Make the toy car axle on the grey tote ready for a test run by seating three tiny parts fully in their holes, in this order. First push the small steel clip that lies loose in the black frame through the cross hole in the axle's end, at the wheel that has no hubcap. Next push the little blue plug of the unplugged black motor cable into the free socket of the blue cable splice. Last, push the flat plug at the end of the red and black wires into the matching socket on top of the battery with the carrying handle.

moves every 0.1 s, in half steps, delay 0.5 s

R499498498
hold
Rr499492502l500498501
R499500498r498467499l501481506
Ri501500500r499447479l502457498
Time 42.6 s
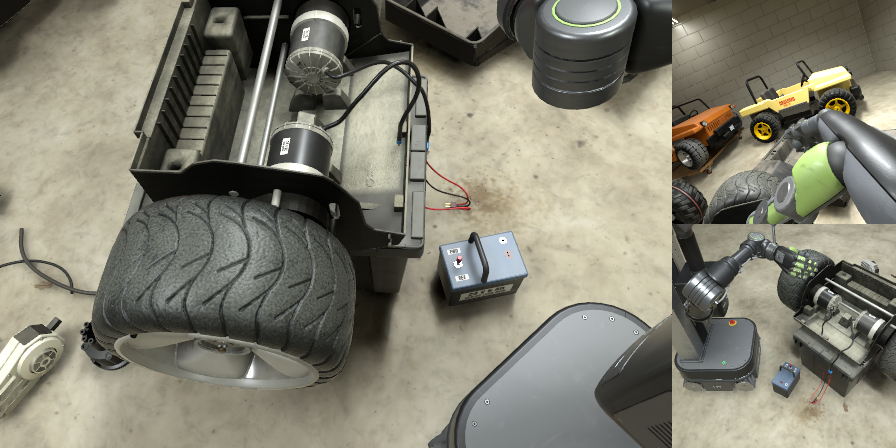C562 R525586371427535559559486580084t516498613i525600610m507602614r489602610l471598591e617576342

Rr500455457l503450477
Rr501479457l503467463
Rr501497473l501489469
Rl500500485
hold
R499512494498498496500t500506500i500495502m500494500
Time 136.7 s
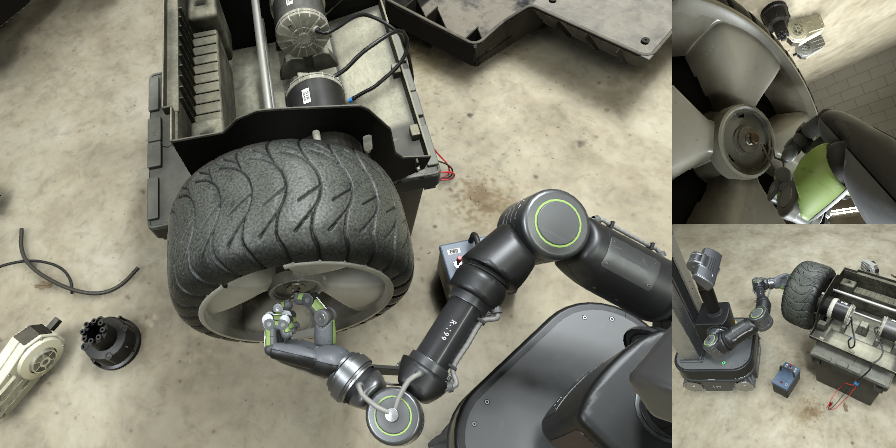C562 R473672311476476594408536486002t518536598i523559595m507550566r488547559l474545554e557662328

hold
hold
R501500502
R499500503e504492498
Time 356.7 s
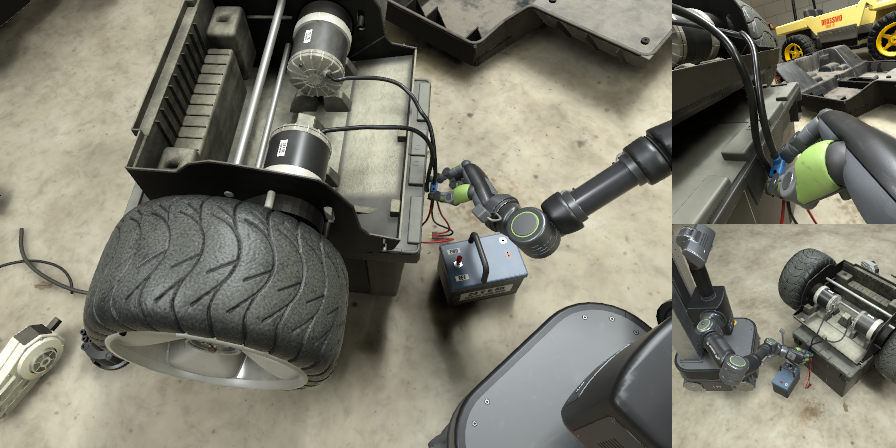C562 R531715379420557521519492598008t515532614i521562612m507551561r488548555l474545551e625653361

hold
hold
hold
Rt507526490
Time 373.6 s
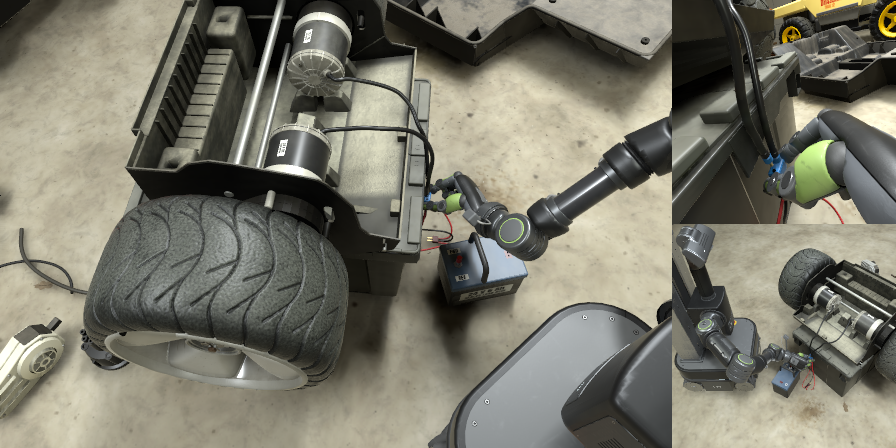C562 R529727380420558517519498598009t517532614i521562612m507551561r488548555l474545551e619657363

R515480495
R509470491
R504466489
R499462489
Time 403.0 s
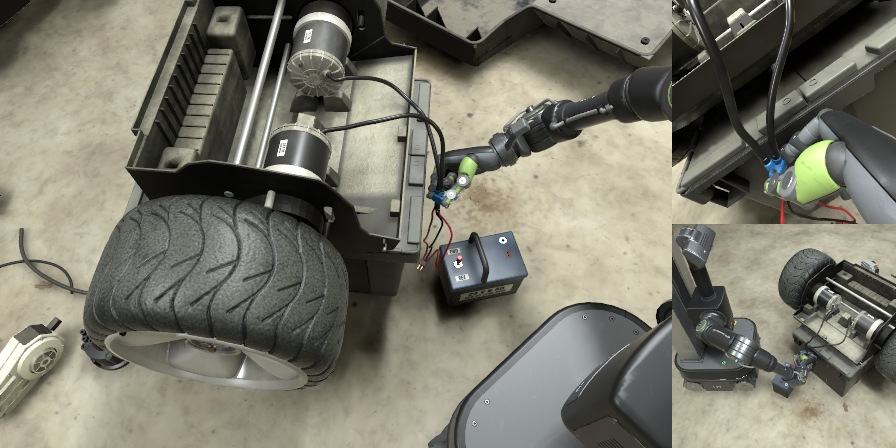C562 R531715374447532421425525561008t516532614i521562612m507551561r488548555l474545551e611638361

R500500491500534500500e588554484
R503500492500534500500e578560481
R502498490500530500500
R501498488499528498500
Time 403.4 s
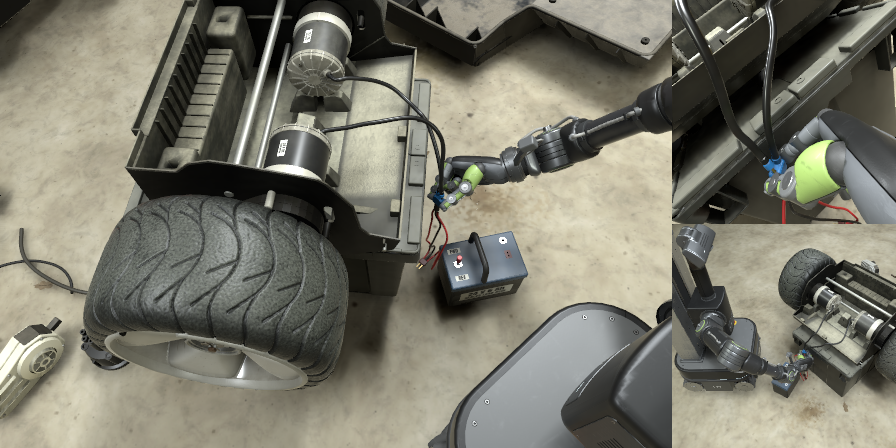C562 R531716372429531436442526577008t516532614i521562612m507551561r488548555l474545551e624639359

R500500491499530498500
R501502493501532497500
R501502493500536496500
R498502492498536492500
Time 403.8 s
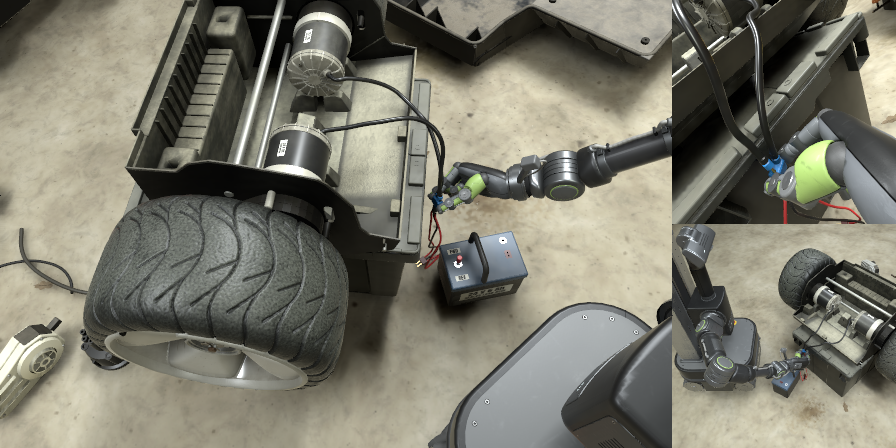C562 R531715371417531454461526588008t516532614i521562612m507551561r488548555l474545551e638649356

R497504490497536490500
R495504489496536488500
R494504488495536489500
R494502488495534491500
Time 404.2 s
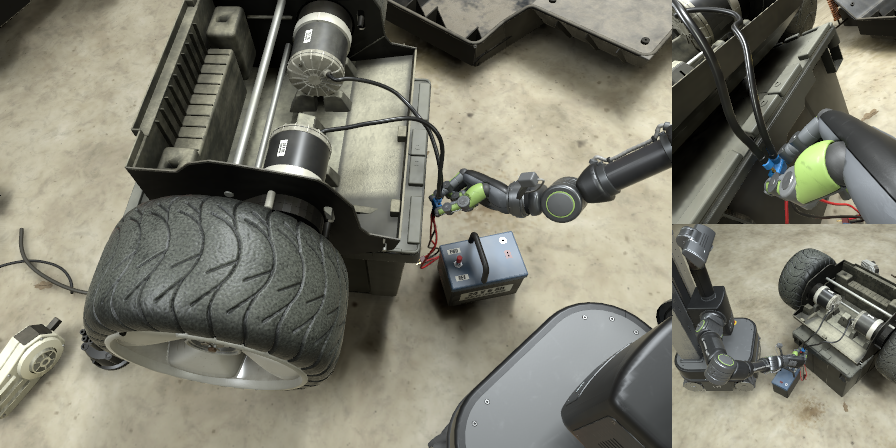C562 R531716370409532473481527594008t516532614i521562612m507551561r488548555l474545551e632643358

R494504488497534490500
R494504488496536488500
R494504488495534489500
R492504488496528493500
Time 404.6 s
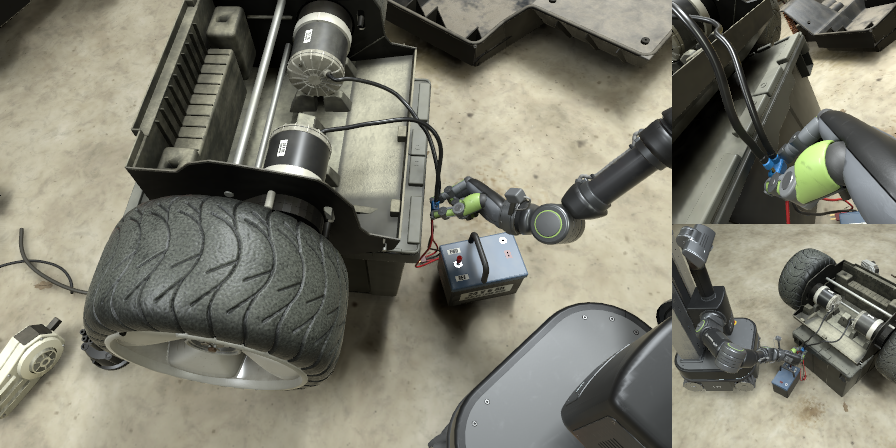C562 R530717369408538495507530595008t516532614i521562612m507551561r488548555l474545551e620637360

R491506491497522495500
R492508493t505526490
R494506496
hold
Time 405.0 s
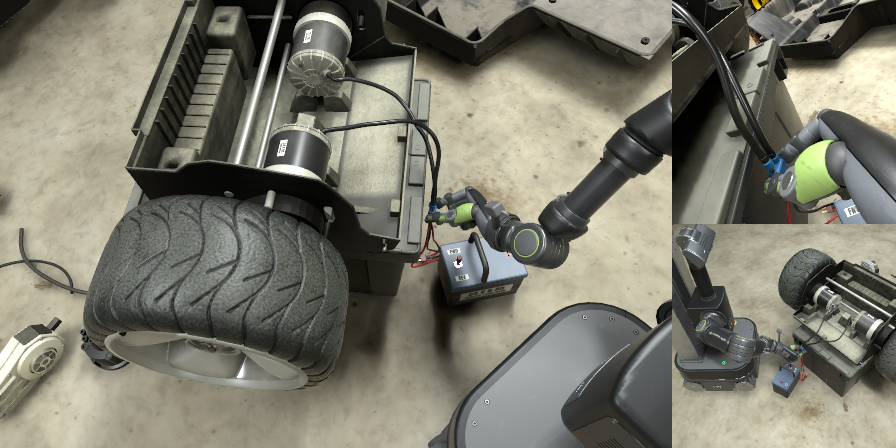C562 R529718367412545515531531590008t516532614i521562612m507551561r488548555l474545551e608637360

hold
hold
R500500500
R496504502
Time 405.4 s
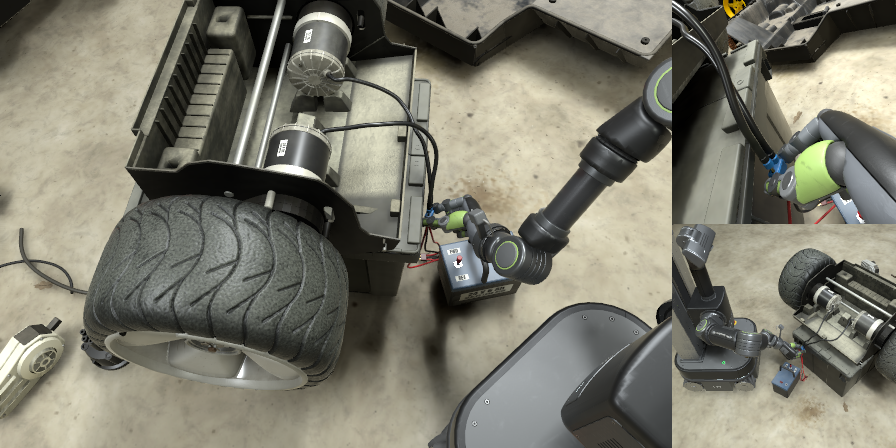C562 R528719366415547523540531586008t515532614i521562612m507551561r488548555l474545551e601639360

R495506503
R492504502
R494502501
R496498502
R500496500
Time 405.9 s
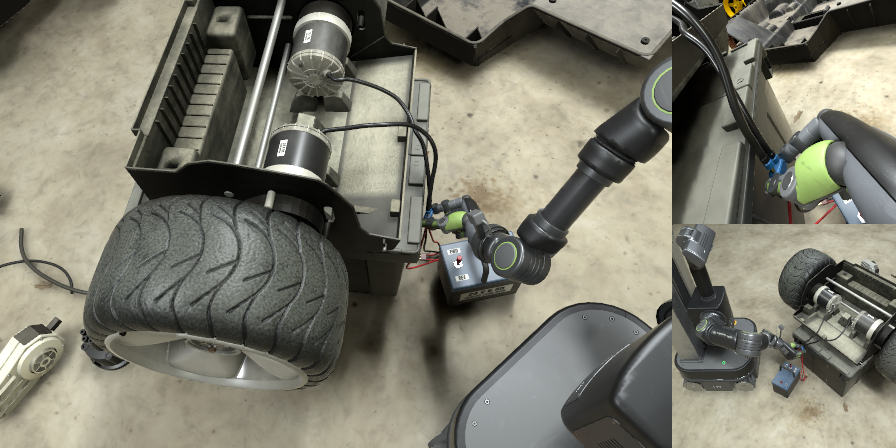C562 R527720366415547523540531586008t515532614i521562612m507551561r488548555l474545551e601639360

R500494500
hold
R500496500
hold
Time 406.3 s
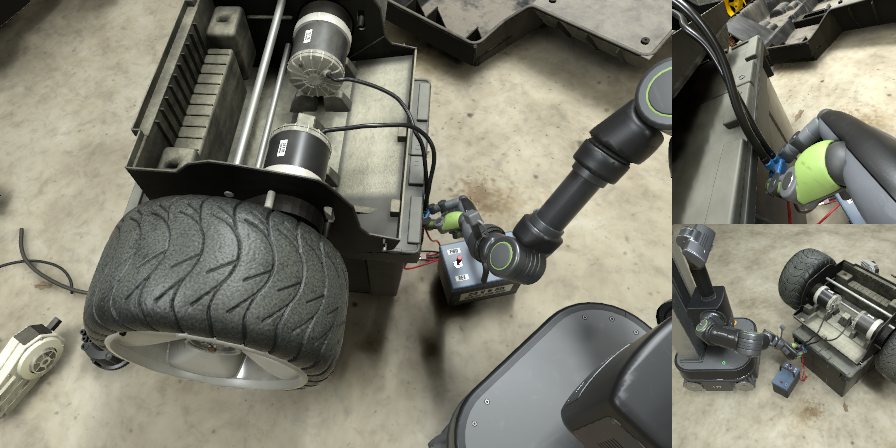C562 R526721366415547522540531586008t515532614i521562612m507551561r488548555l474545551e600639360

hold
hold
hold
R502496499
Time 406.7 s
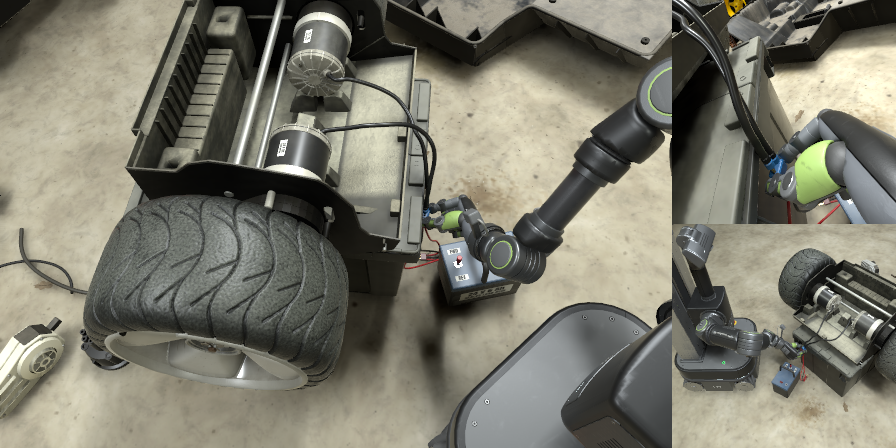C562 R526720366415547522540531586008t515532614i521562612m507551561r488548555l474545551e600639360

hold
hold
hold
hold
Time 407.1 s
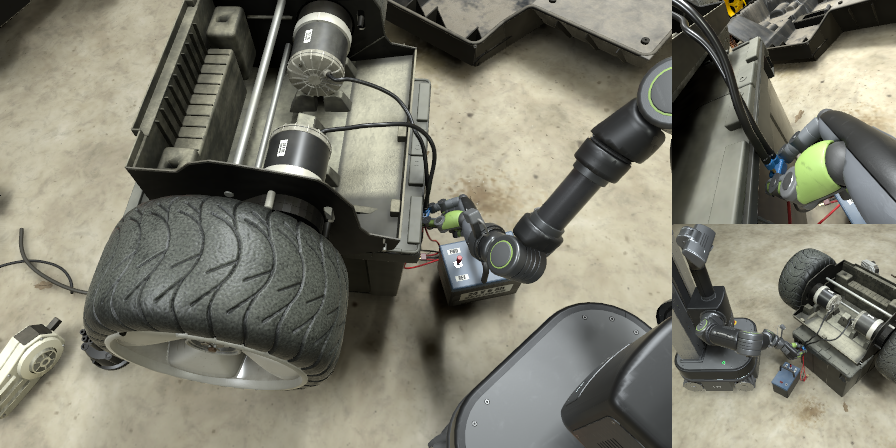C562 R526720366415547522540531586008t514532614i521562612m507551561r488548555l474545551e600639360

R497502499
R497504499t507526490
R496504500
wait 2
R499496498
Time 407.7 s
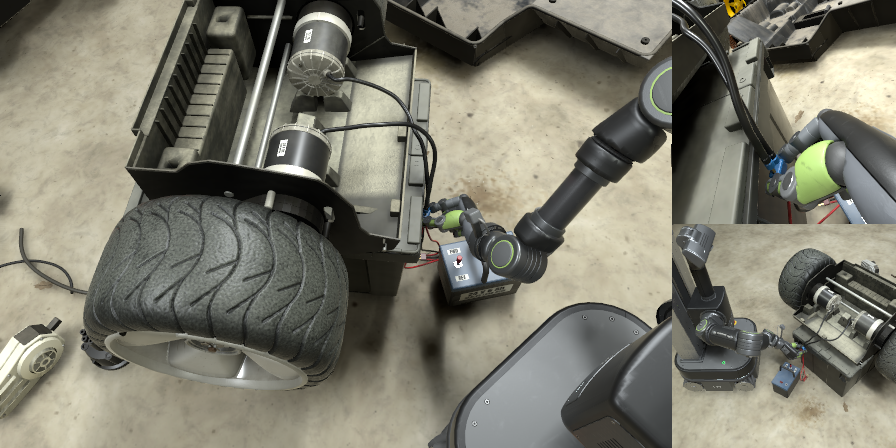C562 R526720366415547522540531586008t514532614i521562612m507551561r488548555l474545551e601639360

hold
hold
R500496500
hold
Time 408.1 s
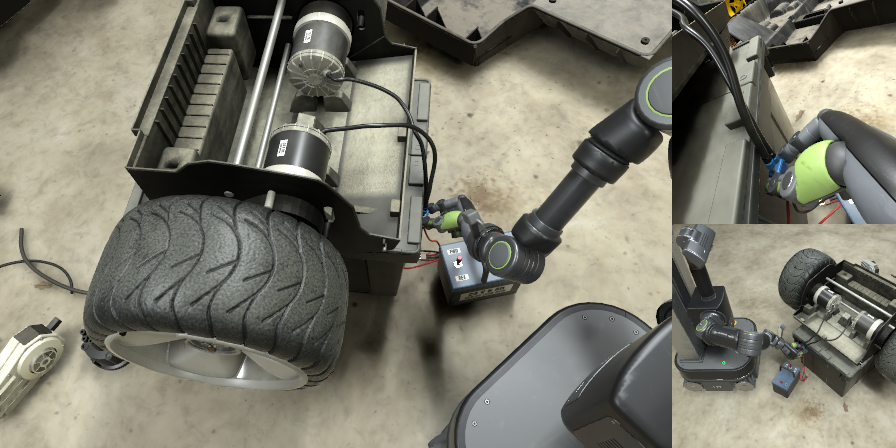C562 R526720366415547522540531586008t515532614i521562612m507551561r488548555l474545551e600639360

hold
hold
hold
R503498501
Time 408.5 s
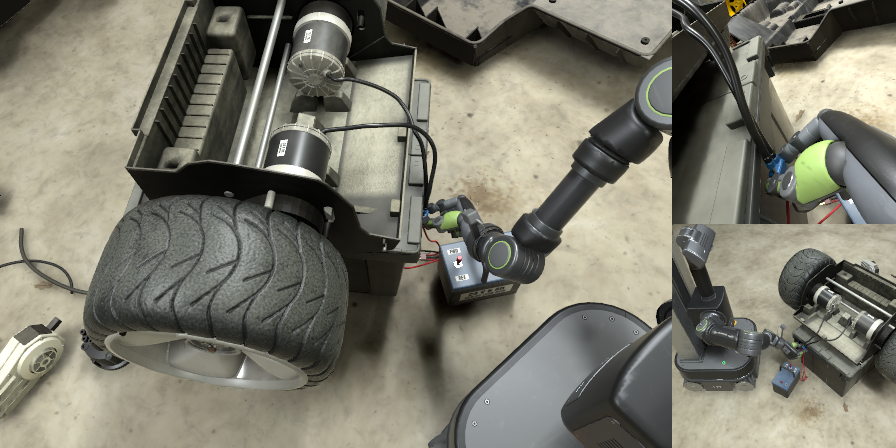C562 R526720366415547522540531586008t515532614i521562612m507551561r488548555l474545551e600639360

hold
R504496500
hold
hold
hold
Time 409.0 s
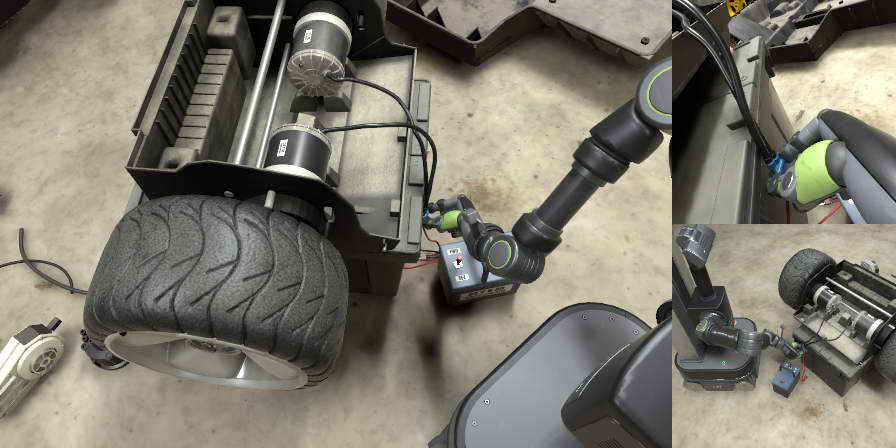C562 R526720366415547522540531586008t515532614i521562612m507551561r488548555l474545551e600639360

hold
R502498499
R503496501
R503496501t508526490
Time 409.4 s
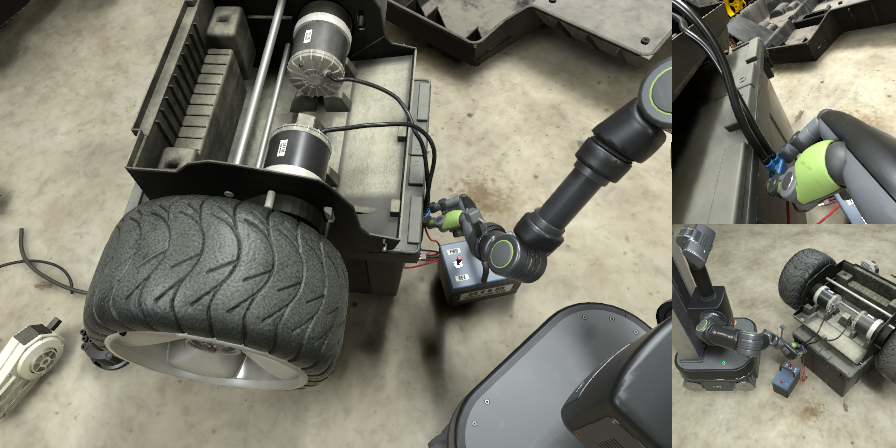C562 R526720367415547522540531586008t515532614i521562612m507551561r488548555l474545551e601639360

hold
R502498499
R502498499
hold
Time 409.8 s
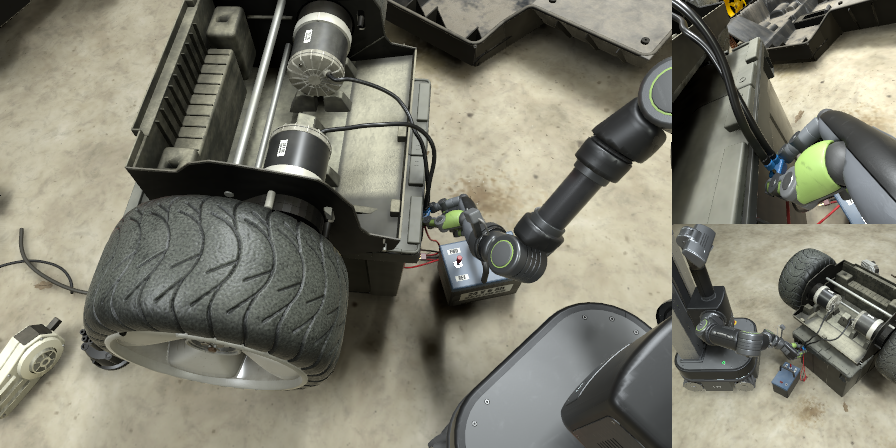C562 R527719367415547523540531586008t515532614i521562612m507551561r488548555l474545551e601639360

hold
R504496500
R511494504
R517490507502500499500
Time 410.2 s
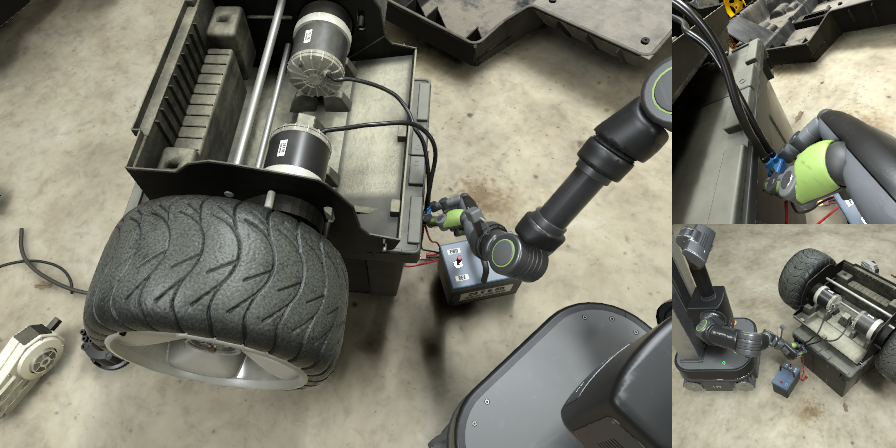C562 R527719367415547522540531586009t517532614i521562612m507551561r488548555l474545551e601638360

R521488510502498499500
R517484512505494502500
R512482514509488504500t504527490
R505480515512482505500
R504478516513480504500
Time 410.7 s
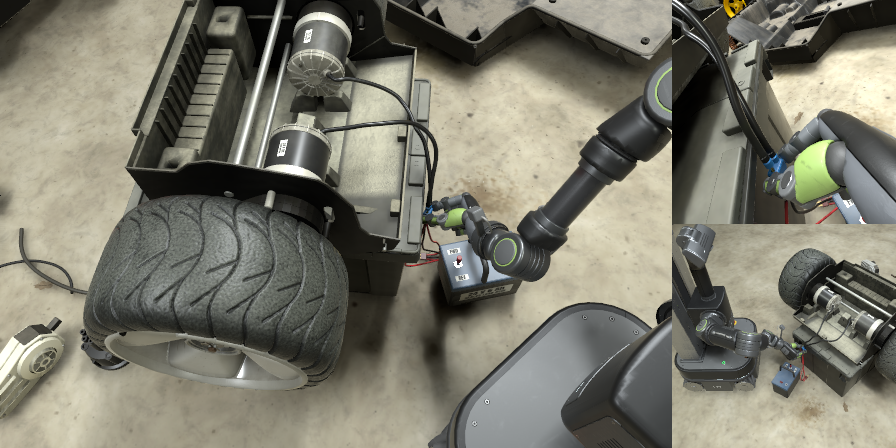C562 R528719367415547523540531586009t517532614i521562612m507551561r488548555l474545551e604638360

R505476518516478505500
R503476519516478505500
R503478519514478506500
R503478519514480506500
